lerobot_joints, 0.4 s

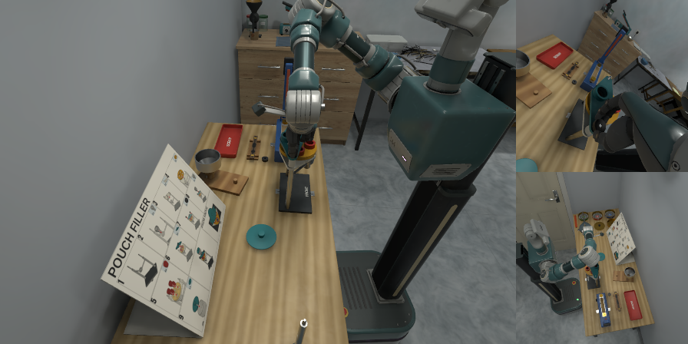R joints 126 12 -116 109 -56 102 6, 388 -31 254, 1 0 -100, -23 -97 0, 17, tips 14 31 124, 24 62 125, 7 65 125, -10 43 56, -22 42 51. Torso joints 635. Base. Camera 513 618 734, -3 -76 -65, -100 3 0
{"j1.pos": 125.7, "j2.pos": 11.5, "j3.pos": -115.5, "j4.pos": 109.1, "j5.pos": -56.1, "j6.pos": 102.2, "j7.pos": 6.0, "grip.pos": 18, "thumb_x.pos": 14.4, "thumb_y.pos": 31.1, "thumb_z.pos": 123.9, "index_x.pos": 24.3, "index_y.pos": 62.5, "index_z.pos": 125.0, "middle_x.pos": 6.5, "middle_y.pos": 64.7, "middle_z.pos": 125.2, "ring_x.pos": -10.1, "ring_y.pos": 42.6, "ring_z.pos": 56.0, "little_x.pos": -21.9, "little_y.pos": 41.9, "little_z.pos": 51.1, "t1.pos": 635.0, "forward.pos": 0.0, "left.pos": 0.0, "turn_left.pos": 0.0}

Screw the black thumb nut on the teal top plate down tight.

{"j1.pos": 125.7, "j2.pos": 11.6, "j3.pos": -115.6, "j4.pos": 109.1, "j5.pos": -56.1, "j6.pos": 102.1, "j7.pos": 6.2, "grip.pos": 21, "thumb_x.pos": 15.5, "thumb_y.pos": 29.8, "thumb_z.pos": 123.9, "index_x.pos": 23.9, "index_y.pos": 64.7, "index_z.pos": 124.7, "middle_x.pos": 6.3, "middle_y.pos": 65.7, "middle_z.pos": 125.2, "ring_x.pos": -10.2, "ring_y.pos": 42.9, "ring_z.pos": 55.6, "little_x.pos": -21.3, "little_y.pos": 41.0, "little_z.pos": 51.8, "t1.pos": 634.9, "forward.pos": -0.2, "left.pos": 0.0, "turn_left.pos": 0.0}
